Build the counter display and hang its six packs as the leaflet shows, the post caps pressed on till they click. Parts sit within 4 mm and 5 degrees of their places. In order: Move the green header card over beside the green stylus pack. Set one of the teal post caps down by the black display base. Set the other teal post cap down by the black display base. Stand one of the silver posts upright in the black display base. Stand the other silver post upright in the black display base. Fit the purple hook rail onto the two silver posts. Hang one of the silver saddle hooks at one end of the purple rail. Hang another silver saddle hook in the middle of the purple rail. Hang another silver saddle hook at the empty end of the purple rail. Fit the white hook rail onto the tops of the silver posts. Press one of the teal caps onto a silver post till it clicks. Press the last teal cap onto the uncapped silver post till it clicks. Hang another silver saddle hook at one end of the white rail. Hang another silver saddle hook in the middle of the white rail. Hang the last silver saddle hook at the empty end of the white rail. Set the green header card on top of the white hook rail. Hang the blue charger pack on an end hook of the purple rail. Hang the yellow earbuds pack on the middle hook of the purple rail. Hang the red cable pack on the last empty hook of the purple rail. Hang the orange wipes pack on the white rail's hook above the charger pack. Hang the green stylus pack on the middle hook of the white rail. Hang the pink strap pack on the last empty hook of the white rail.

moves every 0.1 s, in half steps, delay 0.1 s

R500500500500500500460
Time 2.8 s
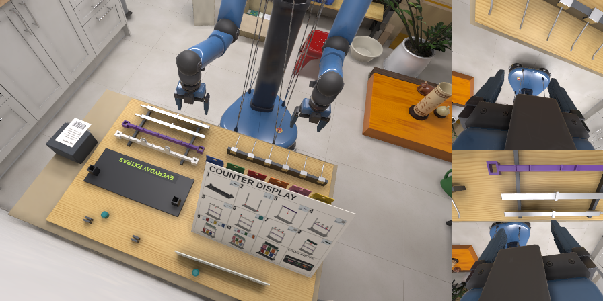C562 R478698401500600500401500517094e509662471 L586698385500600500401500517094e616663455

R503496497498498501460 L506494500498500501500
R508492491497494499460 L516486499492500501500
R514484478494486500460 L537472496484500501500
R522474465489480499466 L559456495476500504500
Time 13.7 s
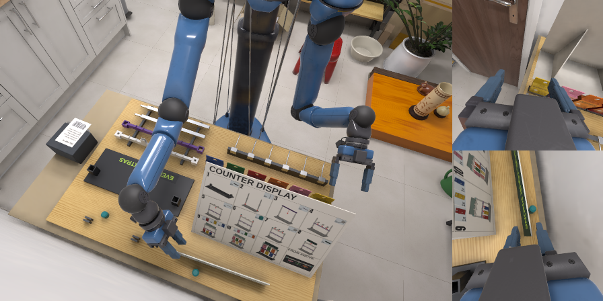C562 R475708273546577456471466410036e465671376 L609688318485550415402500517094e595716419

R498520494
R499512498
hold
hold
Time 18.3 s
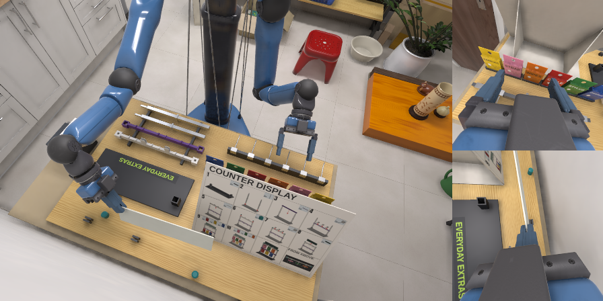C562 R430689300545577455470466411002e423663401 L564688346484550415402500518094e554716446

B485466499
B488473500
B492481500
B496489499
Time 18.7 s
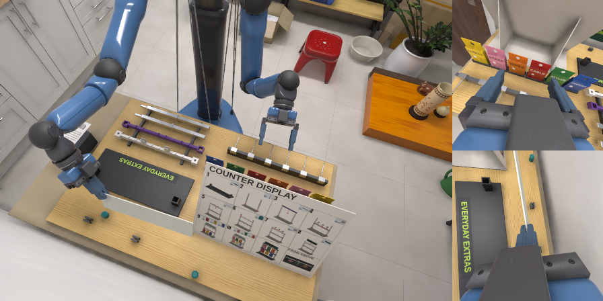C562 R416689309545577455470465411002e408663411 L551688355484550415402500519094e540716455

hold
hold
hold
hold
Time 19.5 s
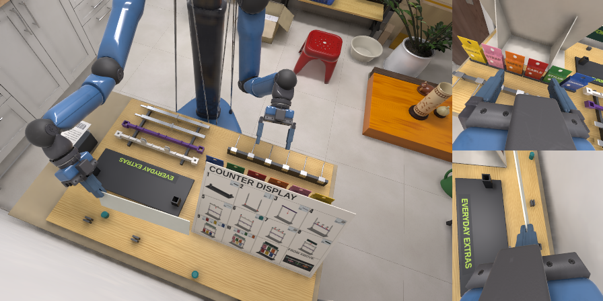C562 R415689310545577455470466411002e406663412 L550688356484550415402500519094e538716456

hold
R507488508
R512474517502498499500
R523454530501494497500
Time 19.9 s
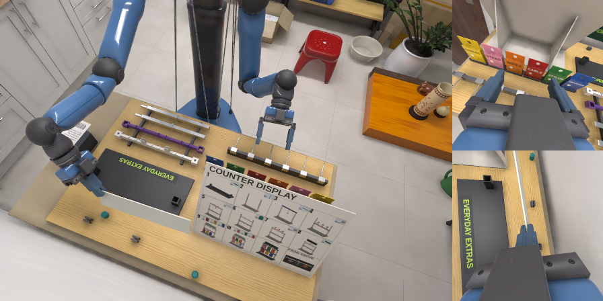C562 R416688311545577455470466411002e406664412 L550688355484550415402500519094e538716456

R534436544503492497500
R543426553503494495500
R549420557502496493500
R555424562502500489500
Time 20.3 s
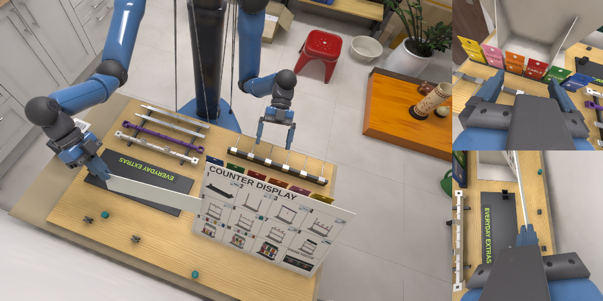C562 R424674321549576458473468409002e408667413 L550688355484550415402500519094e538716456

R556430561503504484500
R552448554502508480500
R544468544499512479500
R536482532498514482500
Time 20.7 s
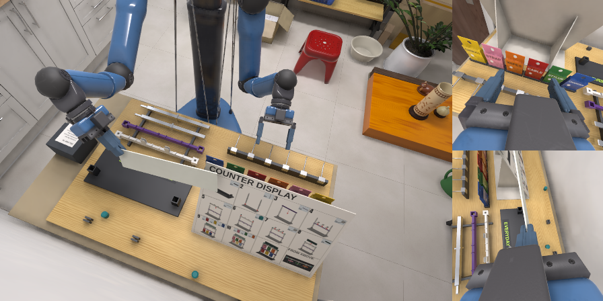C562 R435660333556570456465472411002e412672416 L550688356484550415402500519094e538716456

R532488525499512484500
R547490533502512480500
R565488543505514477500
R580486549506508479500
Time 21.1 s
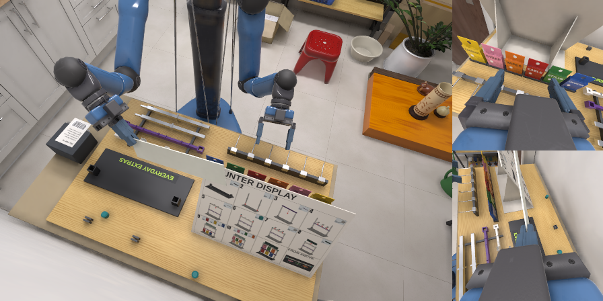C562 R445658340560562450452478415002e415680420 L550688355484550415402500519094e538716456

R583486546507500483500
R567490535507496489500
R550494523506492494500
R549502521509490495500
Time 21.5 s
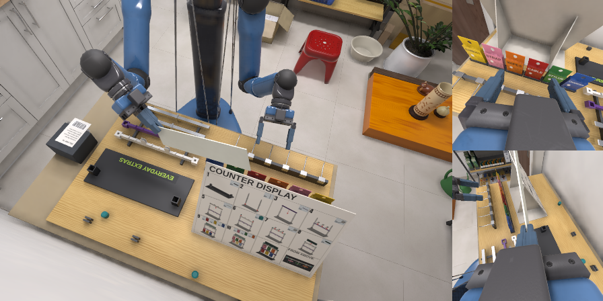C562 R461655348566558452450487415002e422686424 L550688356484550415402500519094e538716456

R559512524511490496500
R571536529517488501500
R573562528522486508500
R562584521521486512500
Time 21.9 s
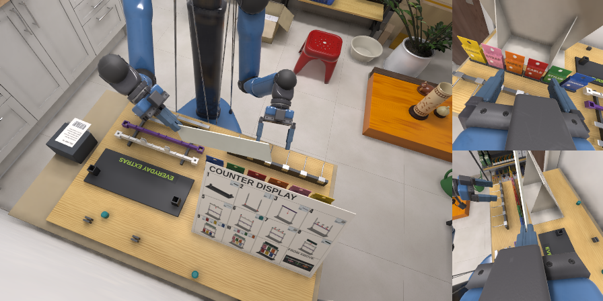C562 R475661354570562465457497410002e429686424 L550688356484550415402500519094e538716456

R549598513522490516500
R537604509521492518500
R530606507519492519500
R525602506518492517500
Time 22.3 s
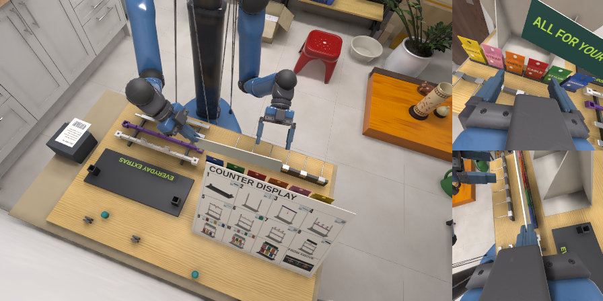C562 R485683356564575482464508407002e436689428 L550688355484550415402500519094e538716456

R525594504518494515500
R518578502513496513500
R511556502507498508500
R505540503
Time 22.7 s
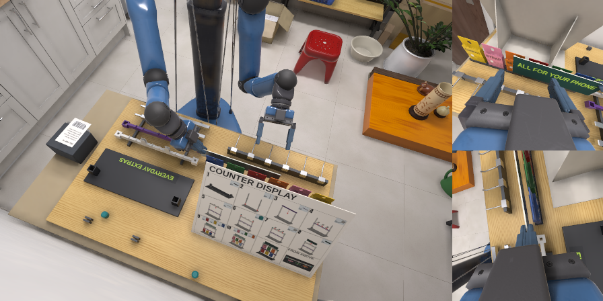C562 R490702357556583494467515407002e440690430 L550688355484550415402500519094e538716456

R501530502501500502500
R500516500
hold
hold
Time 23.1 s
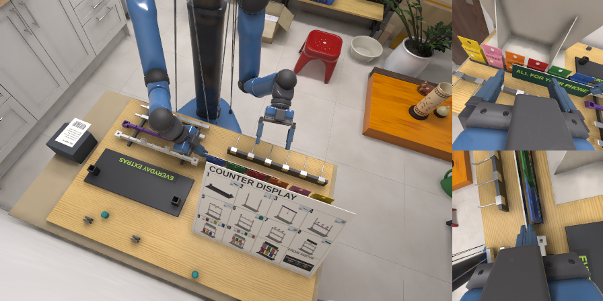C562 R491708357555583495467516407002e440691431 L550688356484550415402500519094e538716456

hold
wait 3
R500500500
R499504498501500497500
R497508497501500496500
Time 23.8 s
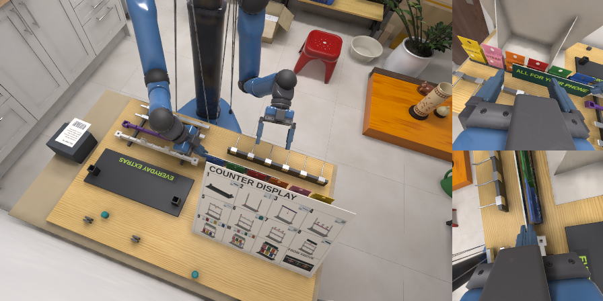C562 R491708357555583495467516407002e440691431 L550688355484550415402500519094e538716456

R497508497
R497508497
R499508498
R499508498
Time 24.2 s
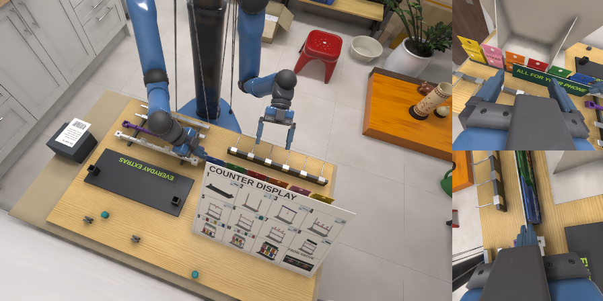C562 R490710356556582495467517407002e440692431 L550688355484550415402500519094e538716456

R499506498
hold
hold
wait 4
R500500500500502500520
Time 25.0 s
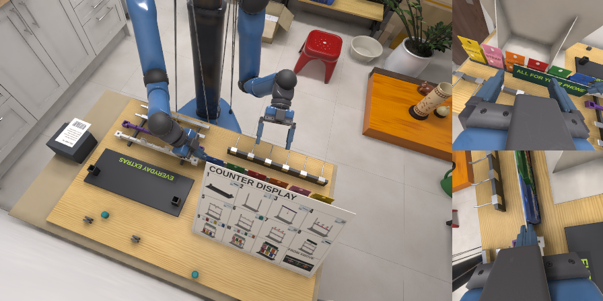C562 R490711356556582495467517407002e440692431 L550688356484550415402500519094e538716456

hold
hold
hold
hold
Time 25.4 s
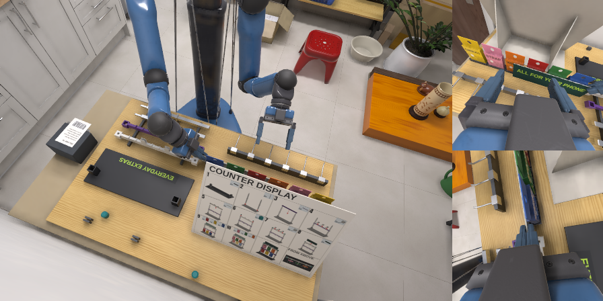C562 R490711356556582494466517407012e440692431 L550688356484550415402500519094e538716456

R500500500
R499492498500498500500
R501478497
R497464492500500500517
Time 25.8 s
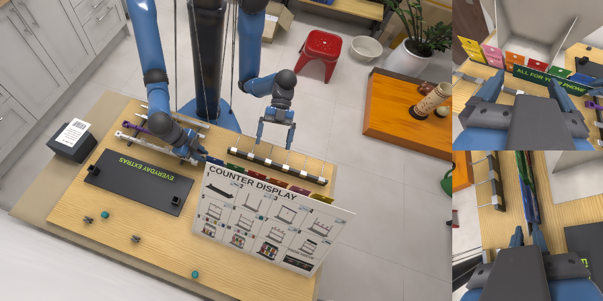C562 R490710355556582495467517407022e440691431 L550688356484550415402500519094e538716456

R489454491500502500500
R470462485501508502500
R442484479502516506500
R420502474503524509500
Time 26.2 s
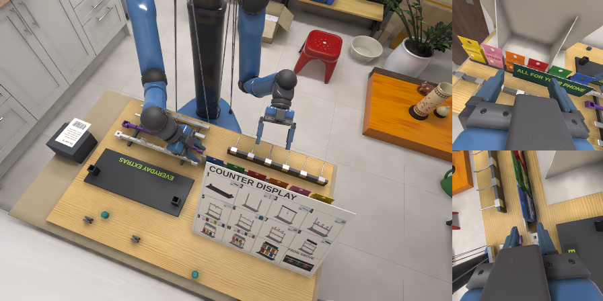C562 R485702353555583493463517409039e439688428 L550688356484550415402500519094e538716456

R401512470506530511500
R394516468506532511500
R392516469504532511500
R392514469504534511500
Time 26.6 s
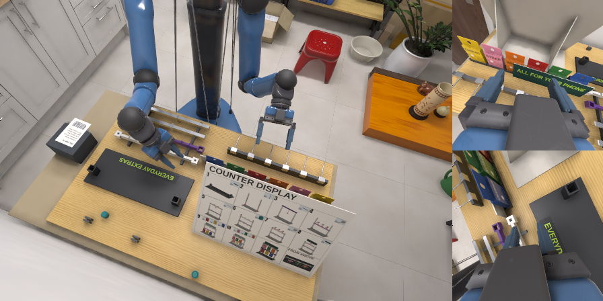C562 R463705346546588484442516420039e431689427 L550688355484550415402500519094e538716456

R392514469504534511500
R392514467504532513500
R392514469504532513500
R392514469504534511500
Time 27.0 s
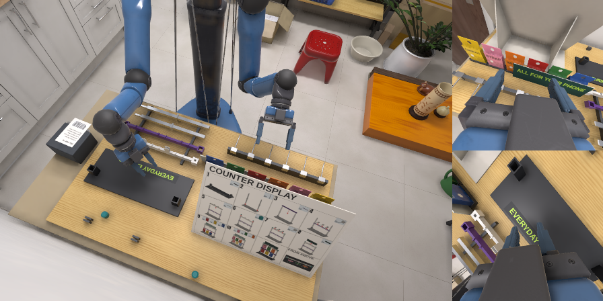C562 R439708340533592478423513438039e423688426 L550688356484550415402500519094e538716456

R392514469504532511500
R392514469504532513500
R391512471504534513500
R396512472504532511500
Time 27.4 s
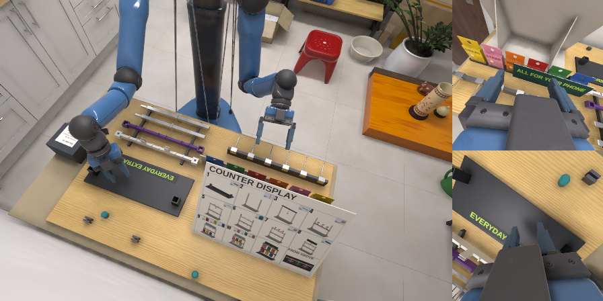C562 R415711333519595475409507460039e415684423 L550688356484550415402500519094e538716456

R402512472502530512500
R419510479501524510500
R447506486502516506500
R472502493501508504500
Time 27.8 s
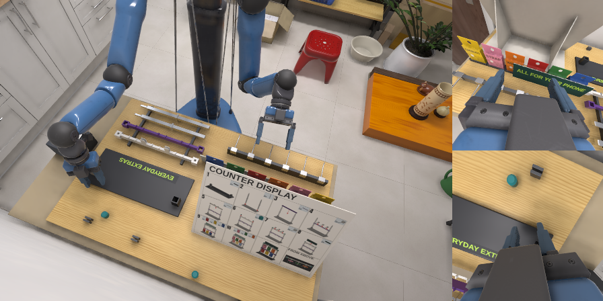C562 R395714328507596475402501480039e409677419 L550688355484550415402500519094e538716456

hold
R500498500
hold
hold
B502502500
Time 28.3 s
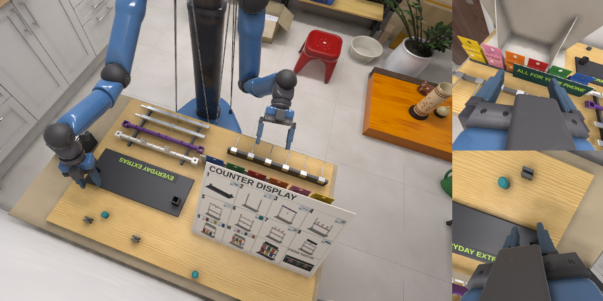C562 R393714328505597475402500482039e407675418 L550688356484550415402500519094e538716456

B508507500
B516514499
B522521499
B527525500
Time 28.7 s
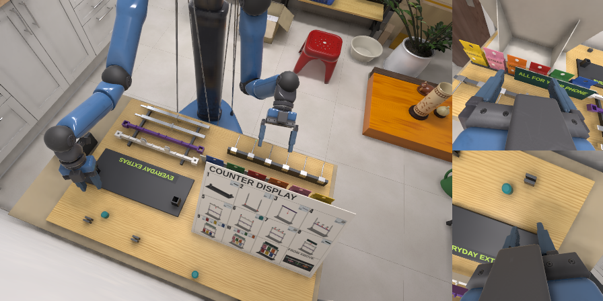C562 R395713323505597474402500482039e410676415 L552687351484550415402500519094e540716453

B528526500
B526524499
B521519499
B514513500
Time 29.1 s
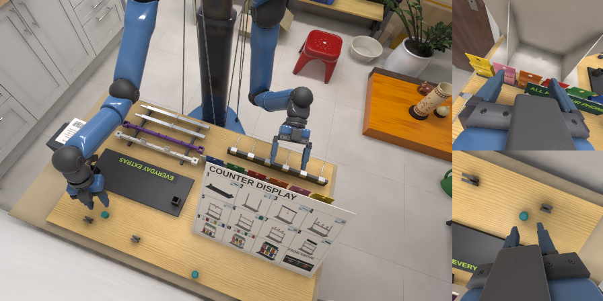C562 R405714308505597475402500482039e418676401 L562689335483551415402500519094e548716439

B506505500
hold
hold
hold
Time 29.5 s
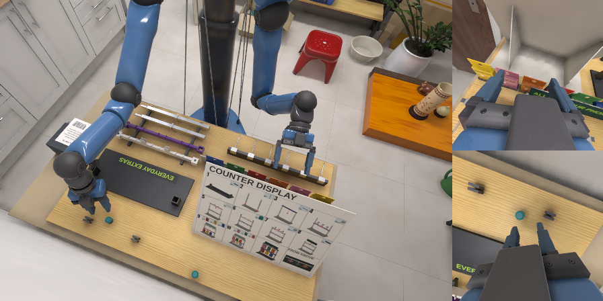C562 R406714306505597475402500482039e421675396 L563688333483550415402500519094e551716434

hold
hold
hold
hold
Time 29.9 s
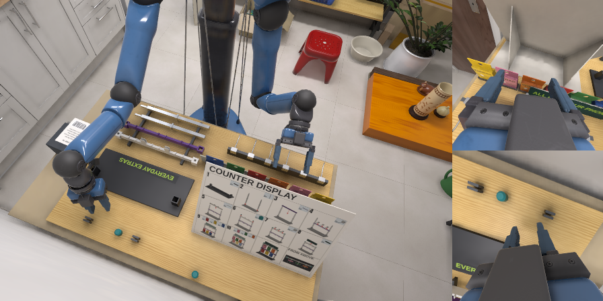C562 R406714306505597475402500482039e420676397 L563688333484550415402500519094e551716434

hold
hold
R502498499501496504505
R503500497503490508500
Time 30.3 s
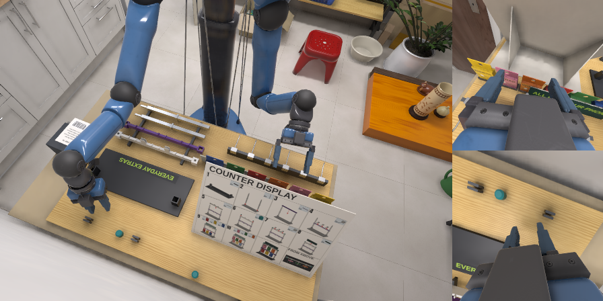C562 R406714306504597475402500482039e421676397 L563688333484550415402500519094e551716434

R505498496501484510500
R503498497503480514500
R503498495504476518500
R506496494503472522500
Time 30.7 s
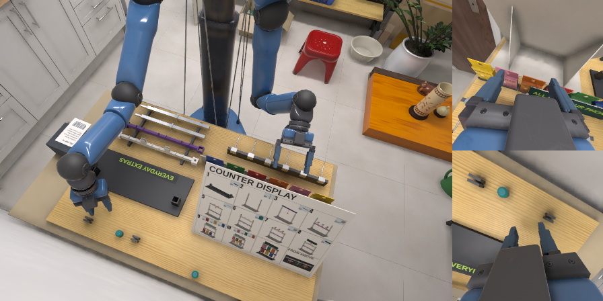C562 R406714305499597477405491469044e422674395 L563688333484550415402500519094e551716434

R508496493503472522500
R506496494503472522500
R506496492503470522500
R506496492505470521500
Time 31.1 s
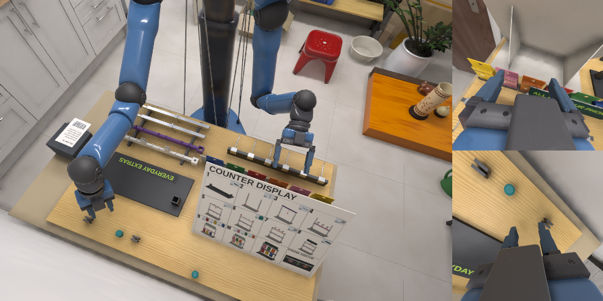C562 R408713303487597479417478448044e426673394 L563688333484550415402500519094e551716434

R506496494505472521500
R506496494503472522500
R506496492503472522500
R506496492505472521500
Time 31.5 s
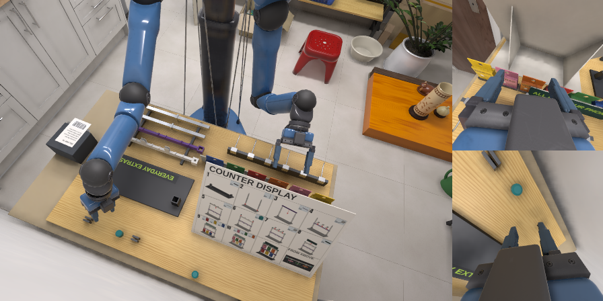C562 R409712302476595478436467431044e430672393 L563688333484550415402500519094e551716434

R506496492505472521500
R507496489503470520500
R508496491503470520500
R506494492503472522500
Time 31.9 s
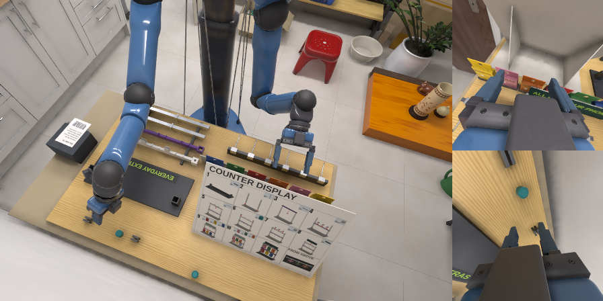C562 R411712299466591475459462417044e434672393 L563688333484550415402500519094e551716434

R508494491503472522500
R508494491505472521500
R505496490505472521500
R507496489503470522500
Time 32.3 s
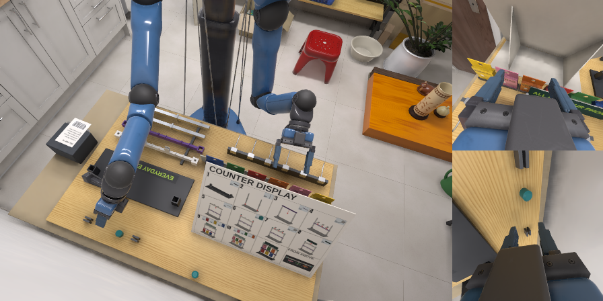C562 R412710297458585470484460410044e437674394 L563688333484550415402500519094e551716434

R509496490503470522500
R508494491503472522500
R507494489503472520500
R509496490504472520500
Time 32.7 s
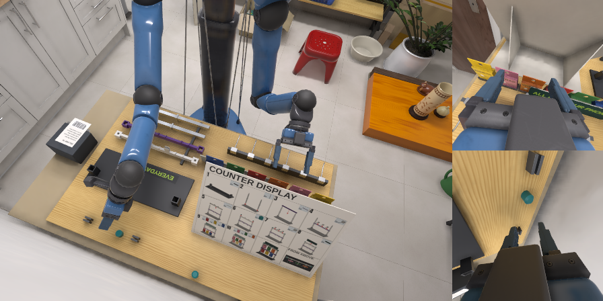C562 R414710295452579462512463408044e440677396 L563688333484550415402500519094e551716434

R509496490505472521500
R509492489503472522500
R509494489503470522500
R509496490503470522500
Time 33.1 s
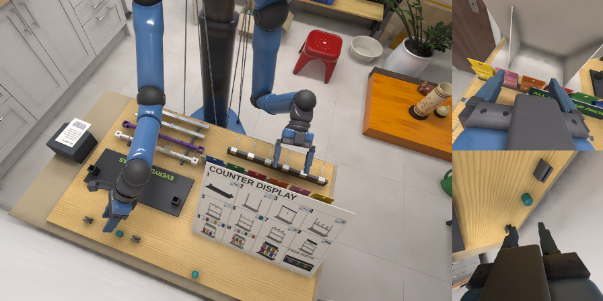C562 R416708292449572454537470412044e442680398 L563688333484550415402500519094e551716434

R509494490503472520500
R509496490504472520500
R509494489505472521500
R511494490503472522500
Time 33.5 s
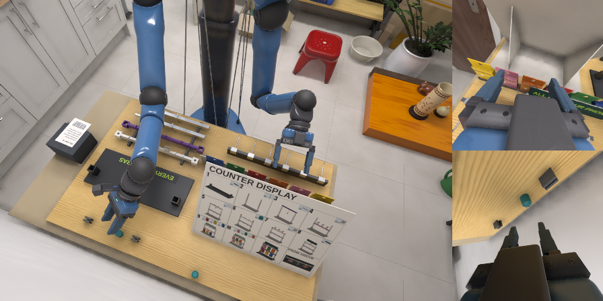C562 R418708290449566445560481422044e443684401 L563688333484550415402500519094e551716434

R511496490503470522500
R509500490503472520500
R508508491504476518500
R508516493503480514500
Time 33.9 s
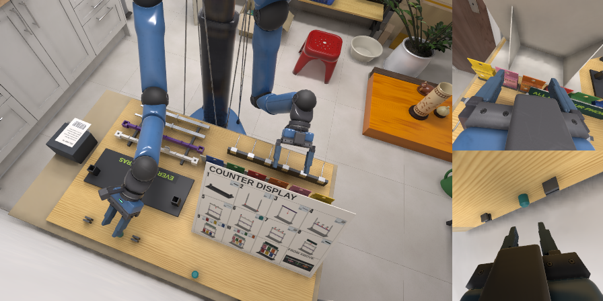C562 R420708288452559436577494437044e443687404 L563688333484550415402500519094e551716434

R505524496501488508500
R502526499501494504500
R500516500
hold
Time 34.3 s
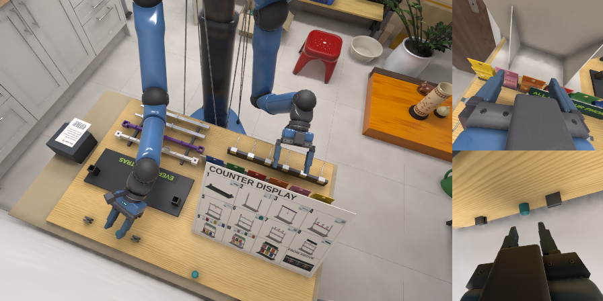C562 R421712287454558433582500443044e443689405 L563688333484550415402500519094e551716434

hold
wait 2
R497508499
R497520497
R497528499
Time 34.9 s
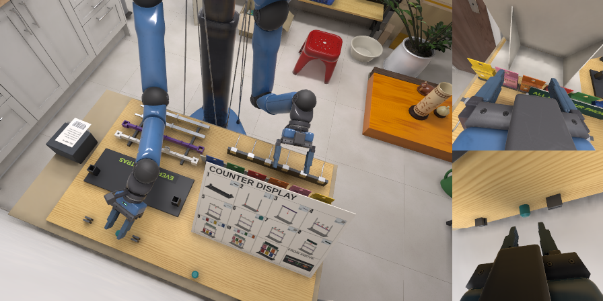C562 R421713287454558433582500443044e443689405 L563688333484550415402500519094e551716434

R500532500
R500530500
R500522500
R500510500
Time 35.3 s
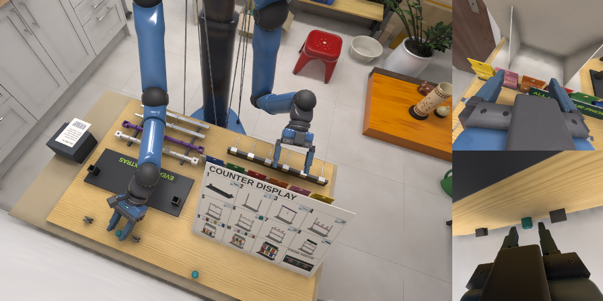C562 R420720286454558433582500443044e442690406 L563688333484550415402500519094e551716434

hold
hold
R501500502500502500460
R501500502500502500460
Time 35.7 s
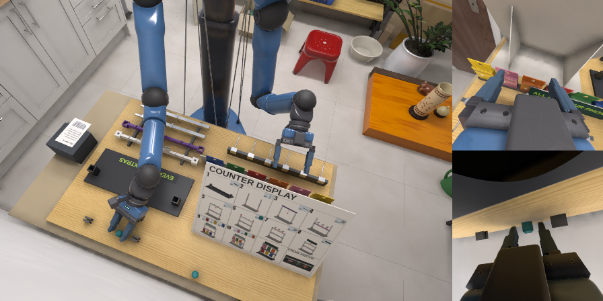C562 R420721286454558433582500443044e442690406 L563688333484550415402500519094e551716434

R500500500500500500460
hold
R500498500500500500472
hold
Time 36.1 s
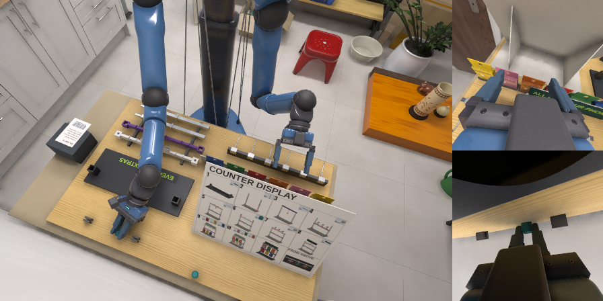C562 R420722286453558433582500443021e442689406 L563688333484550415402500519094e551716434

hold
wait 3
R498488501
R497472499
R501458502
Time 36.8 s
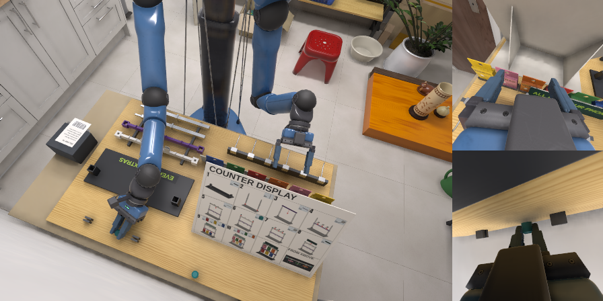C562 R420720286453558433582500443021e443689406 L563688333484550415402500519094e551716434

R508452510
R522454528501502504500
R539458548502504506500
R553460564503504508500
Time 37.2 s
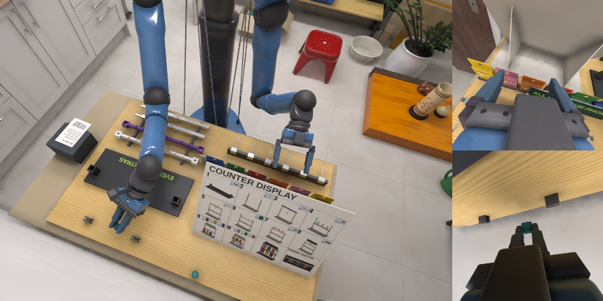C562 R424710290452557434581501442021e444691407 L563688333484550415402500519094e551716434

R559458575503504508500
R562458578503504508500
R562460578503506509500
R561462581503506509500
